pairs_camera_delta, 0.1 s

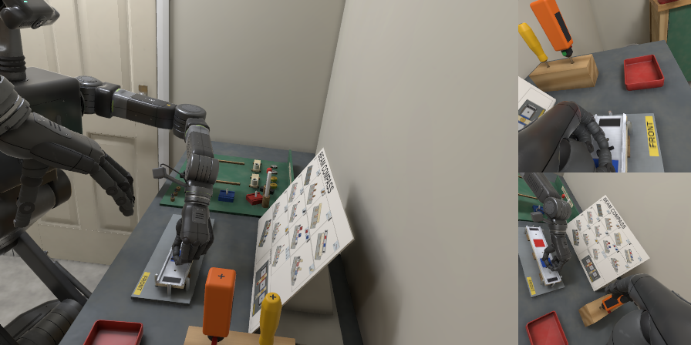R -242 48 459, -11 90 43, 84 -15 53, 96, tips 15 -12 123, 21 106 124, 4 106 125, -13 107 122, -28 104 102. L -191 205 800, -42 87 26, -39 -43 81, 0, tips 18 -38 106, 19 -51 108, 7 -43 67, -10 -42 60, -21 -41 54. Base. Camera 593, 11 -90 -43

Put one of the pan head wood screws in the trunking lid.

R: position x=+0 y=+0 z=+0 thumb thumb_x=+0 thumb_y=+0 thumb_z=+0 | L: position x=+1 y=-2 z=-1 rotation rx=+0.5 ry=+1.8 rz=-2.4 thumb thumb_x=+0 thumb_y=-3 thumb_z=-2 index index_x=+0 index_y=+2 index_z=-1 middle middle_x=+0 middle_y=+0 middle_z=-1 ring ring_x=+0 ring_y=+0 ring_z=+0 little little_x=+1 little_y=+0 little_z=+0 | base forward=+0 left=+0 turn_left=+0.0
